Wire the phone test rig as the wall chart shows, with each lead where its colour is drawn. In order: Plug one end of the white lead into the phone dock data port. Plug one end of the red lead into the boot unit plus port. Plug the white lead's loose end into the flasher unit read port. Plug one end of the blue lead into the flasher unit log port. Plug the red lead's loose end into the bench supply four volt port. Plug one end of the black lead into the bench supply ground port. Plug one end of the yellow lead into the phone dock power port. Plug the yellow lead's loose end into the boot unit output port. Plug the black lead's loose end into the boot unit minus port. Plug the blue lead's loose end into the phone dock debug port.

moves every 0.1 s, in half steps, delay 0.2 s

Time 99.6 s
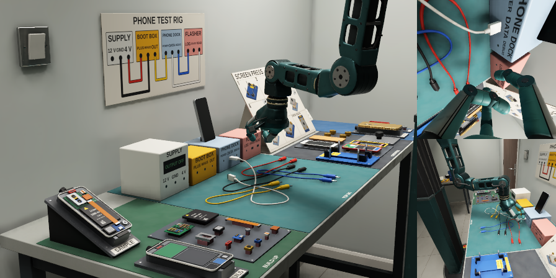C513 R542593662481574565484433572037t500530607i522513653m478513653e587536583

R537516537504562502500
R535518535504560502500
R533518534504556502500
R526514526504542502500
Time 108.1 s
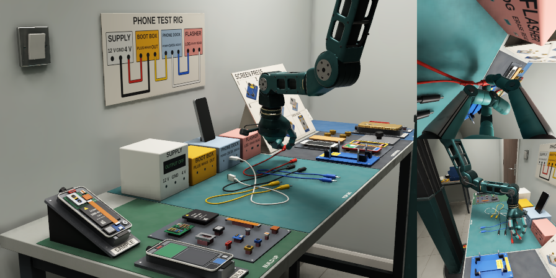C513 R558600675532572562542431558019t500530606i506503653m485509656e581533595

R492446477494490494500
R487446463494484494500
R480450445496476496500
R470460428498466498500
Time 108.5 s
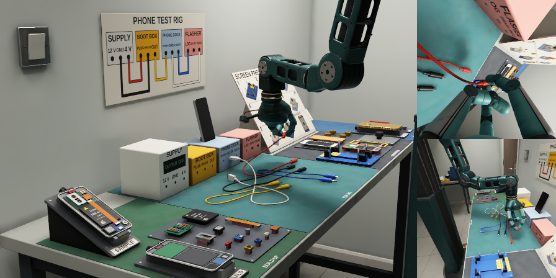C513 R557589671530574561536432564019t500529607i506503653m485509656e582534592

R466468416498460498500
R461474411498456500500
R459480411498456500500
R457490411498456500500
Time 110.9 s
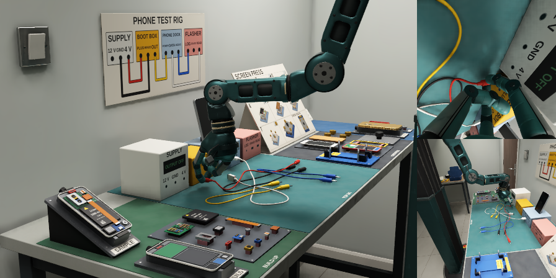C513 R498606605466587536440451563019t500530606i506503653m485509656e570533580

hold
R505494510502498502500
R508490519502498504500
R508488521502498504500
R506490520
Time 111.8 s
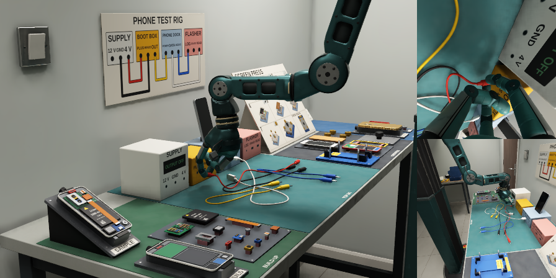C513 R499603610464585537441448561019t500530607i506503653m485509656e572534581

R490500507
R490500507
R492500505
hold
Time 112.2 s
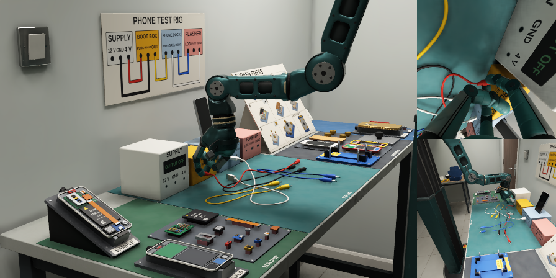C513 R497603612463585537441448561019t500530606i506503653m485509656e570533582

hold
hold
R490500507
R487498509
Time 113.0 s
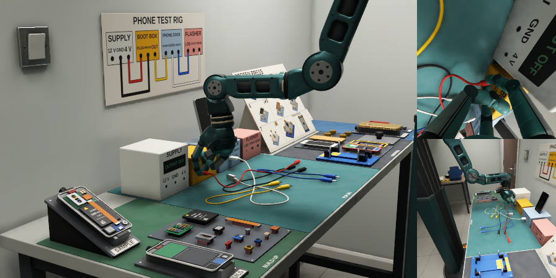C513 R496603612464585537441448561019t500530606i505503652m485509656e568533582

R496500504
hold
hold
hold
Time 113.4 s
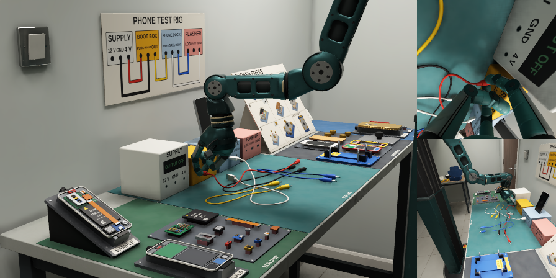C513 R496603612464585537441448561019t500530607i506503652m485509656e569533582

R489500509
R485500511
R485498511
R485498511
hold
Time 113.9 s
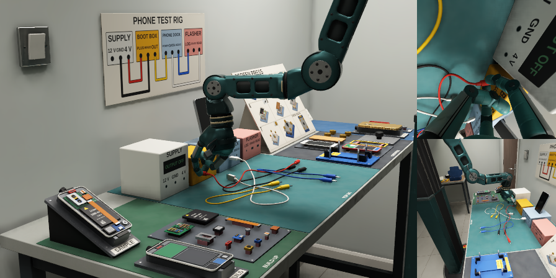C513 R496603612464586537440448561019t500530606i505503652m485509656e568532582

R487500511
hold
hold
R491500509
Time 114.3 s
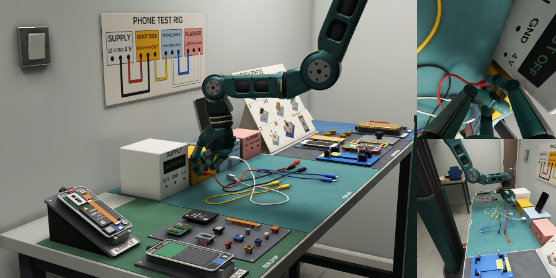C513 R496603612464586537440449562019t500530606i505503652m484509656e567532583

R492500507
R496500504
R498500504
R498502504
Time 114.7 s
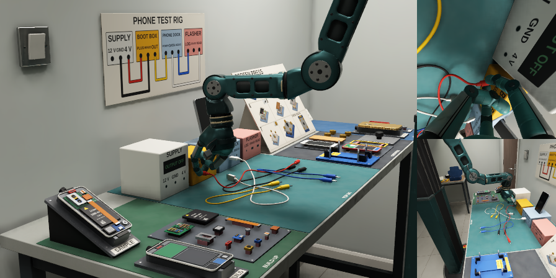C513 R496603612464586537441448561019t500530607i505503652m485509656e568532582

hold
hold
R500500502505500508500
R502502500509500515500
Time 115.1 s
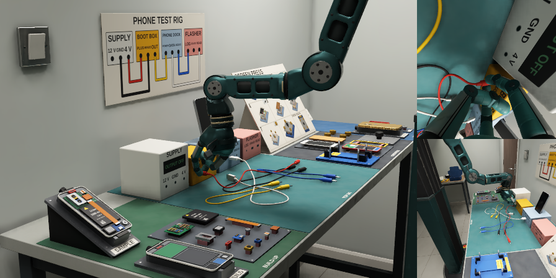C513 R496603612463585537441448561019t500530606i505503652m485509656e569533582

R502502500511500519500
R502502502510500519500
R496500504
R490498507502500506500
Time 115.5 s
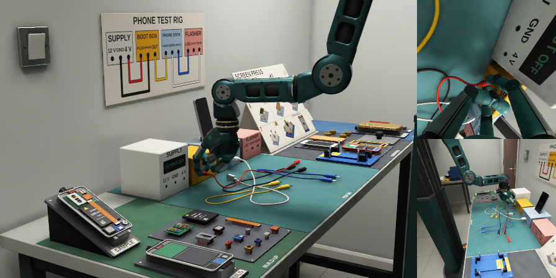C513 R496603612455579542446438558019t500529607i505503653m485509656e574534580

R487496509
R485496511
R485496511
hold
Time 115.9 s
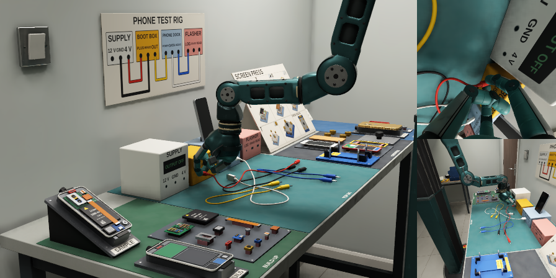C513 R496604612452577543448436557019t500530606i505503652m484509656e576535579

R491498509
R496498504
hold
hold
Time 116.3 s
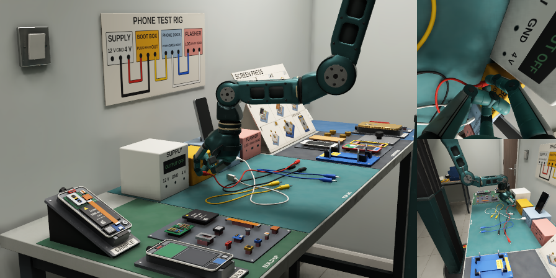C513 R496603612452577543448436557019t500530606i505503652m484509656e576535579

hold
R498500504
R500500502
hold
R500500502
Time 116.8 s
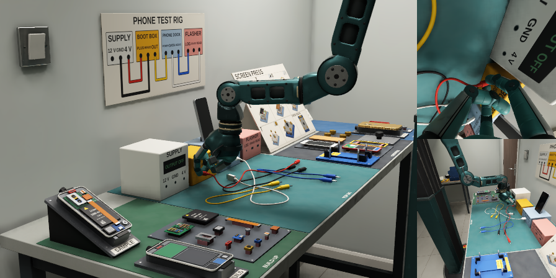C513 R496603612452576543449436557019t500530607i505503653m485509656e577535579

hold
hold
Ri506503500m494503500
Ri509505500m491505500
Ri511506500m489506500
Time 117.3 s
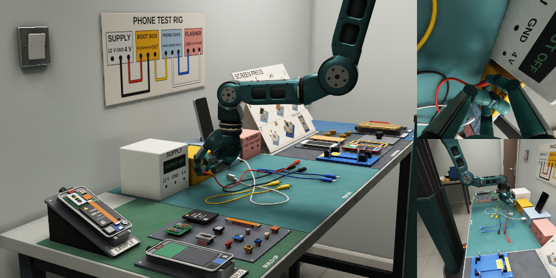C513 R496603612452576543449435557019t500530606i506503653m485509656e577535579

Rt500500499i505503501m495503500
Ri499499501m500500499
Ri496498500m503498498
hold
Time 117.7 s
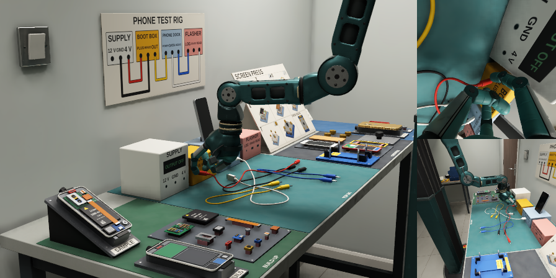C513 R496603612452576544449435557033t500530606i515508653m476514656e577535579

Rt500500501m501499498
hold
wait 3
R508500497500492496500
R514502495500484494500
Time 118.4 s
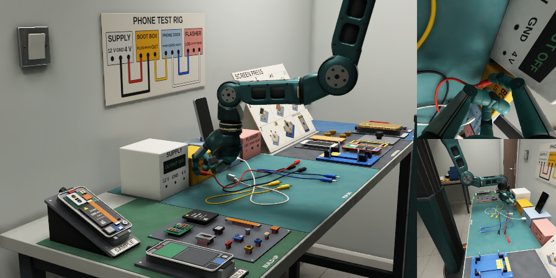C513 R496603612452576543449435557028t500530607i511506653m478512653e577535579

R520502494499476492500
R522502496499472490500
R518502499499476490500
R512502501499482492500
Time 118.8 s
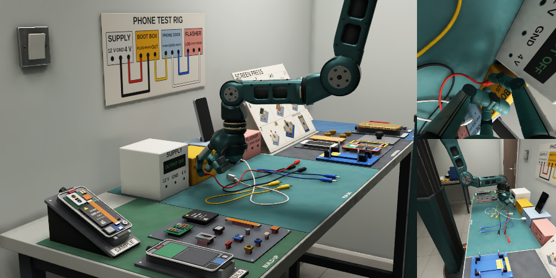C513 R499604611450579537439438549028t500530607i511506653m478512653e579535579

R506502502500490496500i499499500
hold
hold
Ri501501500m509495500
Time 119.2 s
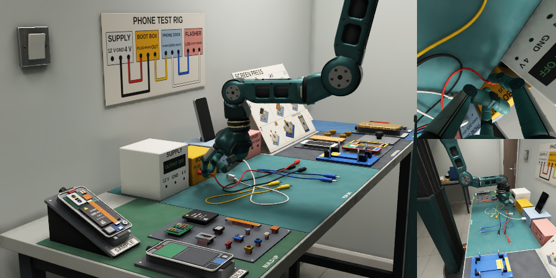C513 R502604611450581530431441542028t500530607i511506653m478512653e580535579

Ri493496497m515491497
Ri484491489m516491495
Ri483490489m514492495
Ri481489485m517490492
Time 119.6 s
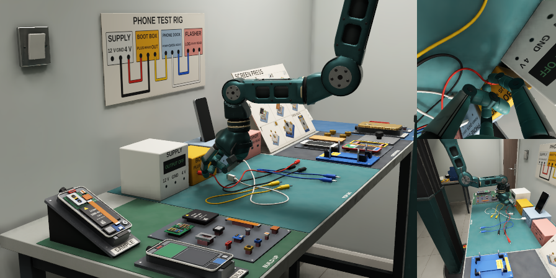C513 R502604611450581531431441542019t500530607i508505652m488507652e580535579

Ri480488484m517490491
hold
Rt500500499
hold
hold
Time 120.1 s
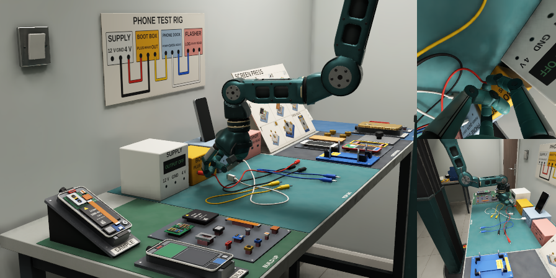C513 R502604611450581531431441542016t500530607i506504650m490506652e580535579

R500500498500504498500
R498498496498508496500
R494498498
R490498503
R486496507
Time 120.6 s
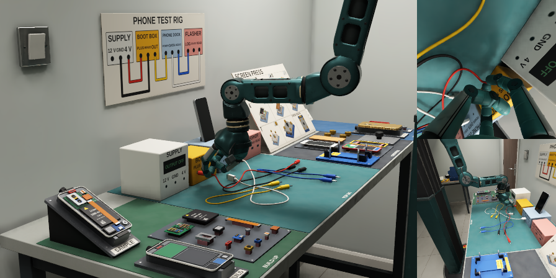C513 R502604611452582532432442545016t500530606i506504650m490506652e579535579

R483496509
R479496512t500500501i493496496
R475496514t500500499i489493493
R475494514t500500499i484491489
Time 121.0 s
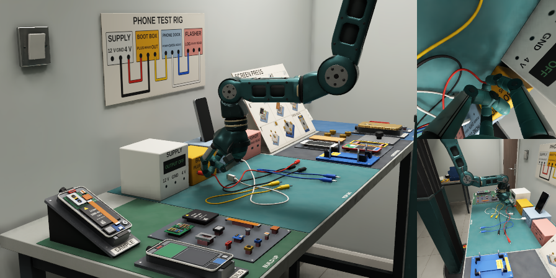C513 R501604611453583531431444546016t500529606i506503650m490506652e577535580

Ri481489485
R481496510i480488484
R481498510t500500501
R483500509
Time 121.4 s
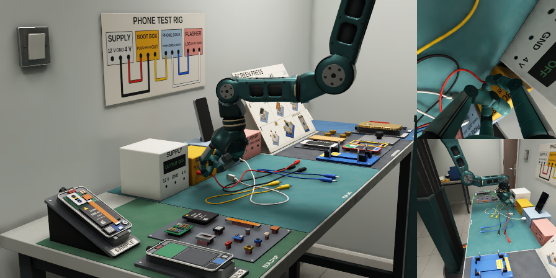C513 R500604611454583531431444546016t500529605i506504650m490506652e576535580

hold
R483498511
R483496509
R486496507
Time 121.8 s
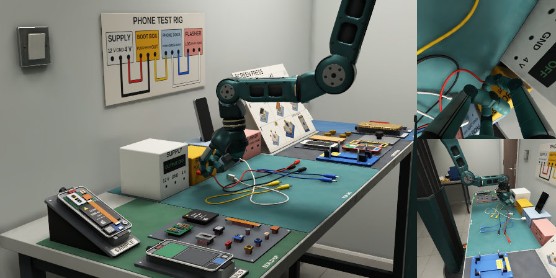C513 R500604611453583531431444546016t500530606i506503650m490506652e576535581

R490496505
R494498502
R498498500
R500498500
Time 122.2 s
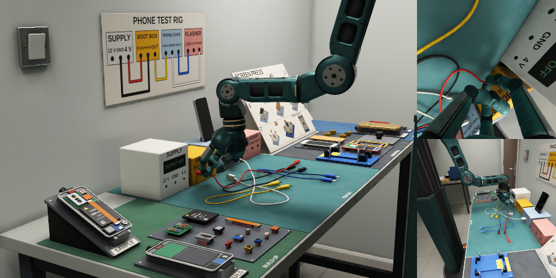C513 R500604611453583531431444546016t500530606i506503650m490506652e576535580

hold
hold
Ri510506499m489506499
Rm490506499
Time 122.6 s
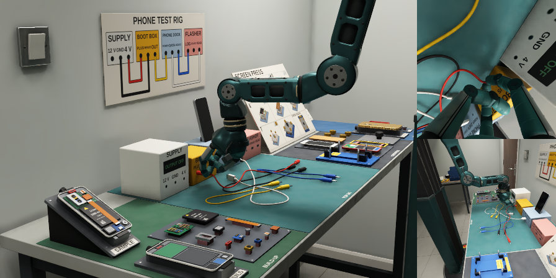C513 R500604611453582532432443546016t500530606i506503650m490506652e577535580

Ri510506499m490506499
Ri514508502m491505500
Ri508505503m497502501
Rt500500499i503502503m500500501
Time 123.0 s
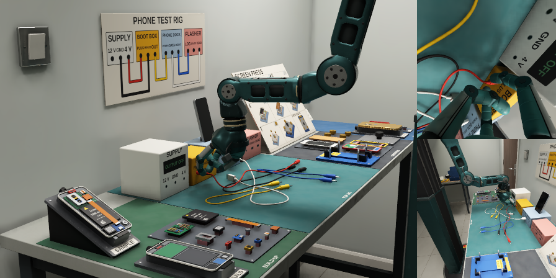C513 R500604611452582532432443545030t500529606i516509649m480511651e577535580

Rm502499501
Rt500500501i498499501
Rt500500501
Rt500500501
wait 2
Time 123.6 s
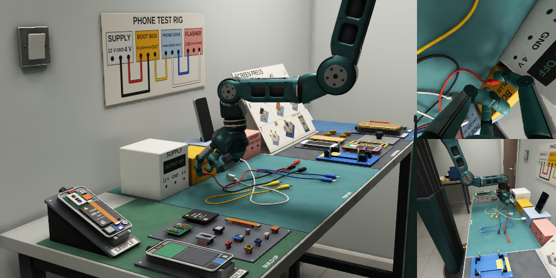C513 R500604611452582532432443545035t500530606i520512652m479512652e577535580

R508482497500502500500
R518468497500504500500
R533470512498512496500
R546482531496524494500
R554494544494530494500
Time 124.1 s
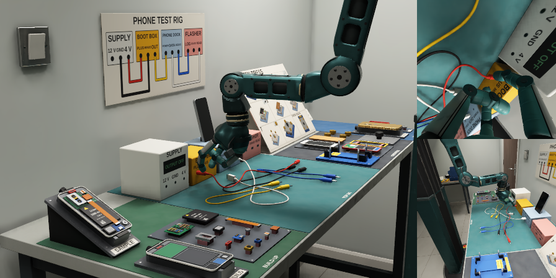C513 R503600611453582533433443547035t500530606i520512652m479512652e579535579

R554502546493532492500
R545504541495528492500
R532502530498520496500
R517500515498510498500
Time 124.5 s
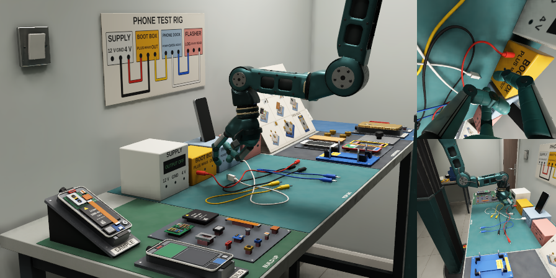C513 R514599620465586537442449563035t500529607i520512652m479512652e583536580

R506500506
hold
hold
hold
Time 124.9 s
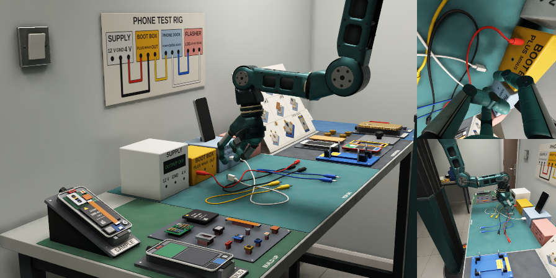C513 R518599623469587538445450567035t500530606i520512652m479512652e583536580

R500520498504502502500
R500538496506502506500
R502544494506500506500
R502538496
R500532498502500502500
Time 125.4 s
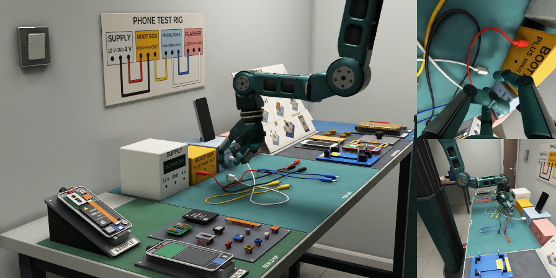C513 R518603623468585541447448567035t500530607i520512652m479512652e584536579

R500524500
R500514502
hold
R500500500
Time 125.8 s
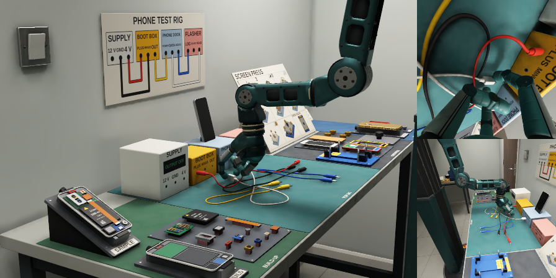C513 R518610622466584543448446566035t500530607i520512652m479512652e584536579

hold
Ri491495500m509495500
Ri486492498m513492498
Ri485492497m514492497
Ri489494496m512493496
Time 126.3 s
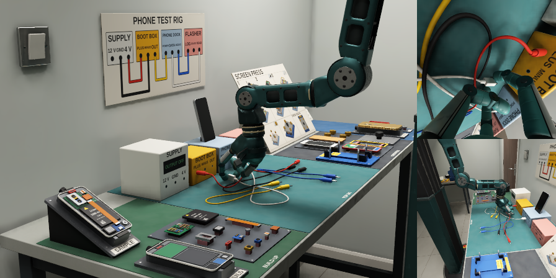C513 R518611623466584542448446566032t500530606i519511653m481511652e584536579

Ri486492493m516491493
Ri484491492m517490492
Rm516491492
Ri484491491
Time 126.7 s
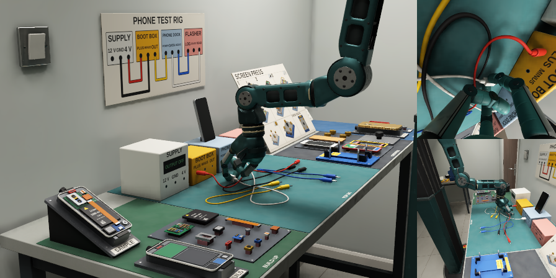C513 R518610623466584543448446566019t500530607i510506652m490506653e584536579

Rt500500499
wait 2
R502482502500502500500
R504464506500506500500
R509452517500514500500
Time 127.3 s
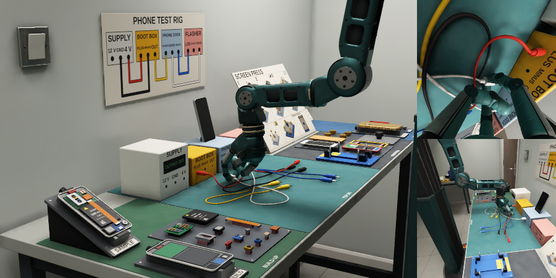C513 R518610622466584543448446566018t500530606i510506653m490506653e584536579

R522452528500522500500
R533462544502530500500
R544474555502538500500
R549482562502540502500
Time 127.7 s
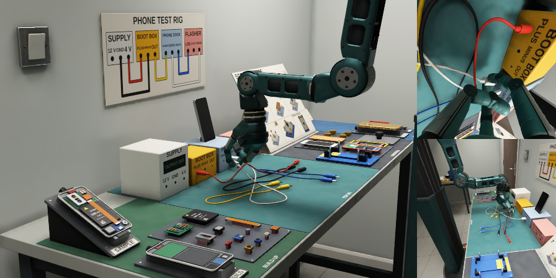C513 R521600627471584546456445571018t500530606i510506653m490506653e586536579

R549484564500540504500
R549490564500538506500
R551494564501536510500
R553500562501534512500
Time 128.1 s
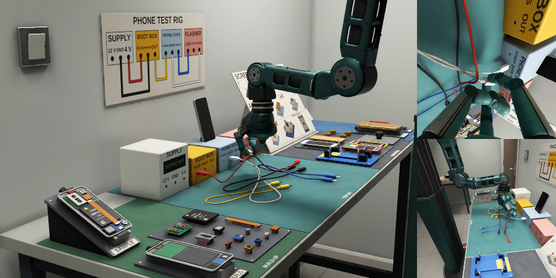C513 R532596641484583553479445581018t500530606i510506653m490506653e587536580

R553504562503532514500
R551508562503530516500
R551510560503528516500
R549510560503526516500
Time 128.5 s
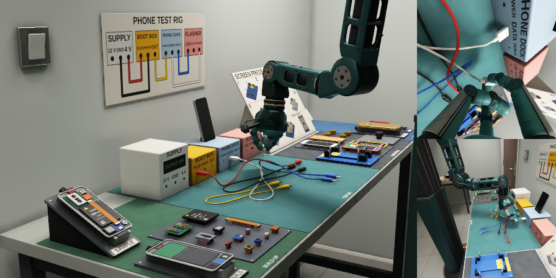C513 R543597654490582557505443582018t500530606i510506653m490506653e588536582

R546512557505522516500
R542512553505520516500
R538514551505516514500
R534516550505512514500
